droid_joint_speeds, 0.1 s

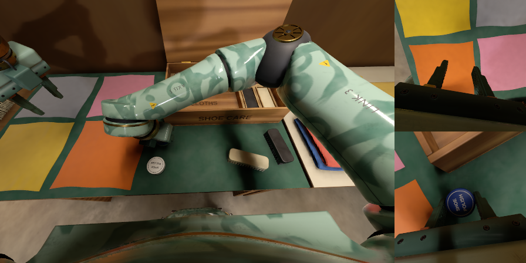R joints 108 -11 -103 97 -138 105 -87, 421 106 798, 29 -8 -95, -26 -96 0, 55. L joints 147 70 -121 120 -125 118 -104, 460 377 941, 7 21 -98, 94 -35 -1, 50. Torso joints 185. Base. Head -3 60. Camera 205 -3 1199, 50 -2 -87, -5 -100 0

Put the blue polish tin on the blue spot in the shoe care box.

[0.43, 0.11, 0.31, 0.14, 0.32, 0.22, -0.18, 0.58, 0.00, 0.00, 0.00, 0.00, 0.00, 0.00, 0.00, 0.55, 0.000, 0.000, 0.000, 0.00, 0.00, 0.00]
